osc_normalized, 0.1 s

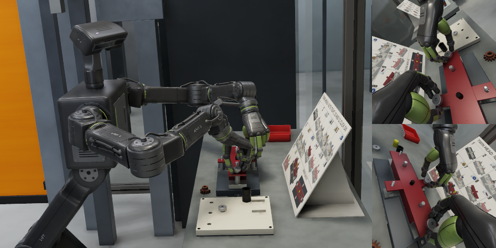R 487 -119 88, -1 -1 -100, 79 61 -1, 23, tips 15 28 124, 24 67 125, 6 66 125, -9 40 58, -22 40 53. L 540 8 89, 0 1 -100, -32 95 1, 25, tips 15 -27 124, 25 -68 126, 6 -65 124, -10 -41 58, -22 -41 52. Base. Camera 525 -1689 703, -12 95 -28, 99 10 -7

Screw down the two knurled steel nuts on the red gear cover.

[0.001, -0.003, 0.002, 0.006, 0.004, 0.268, 0.46, 0.000, -0.006, -0.001, 0.000, 0.000, 0.000, 0.000, 0.000, 0.000, -0.006, -0.007, 0.003, 0.000, 0.000, 0.000, -0.003, -0.003, -0.004, 0.007, -0.002, 0.261, 0.48, 0.000, 0.000, 0.000, -0.006, 0.002, 0.000, 0.000, -0.004, 0.006, 0.001, 0.003, 0.016, -0.006, 0.002, 0.015, 0.000, 0.000, 0.000]
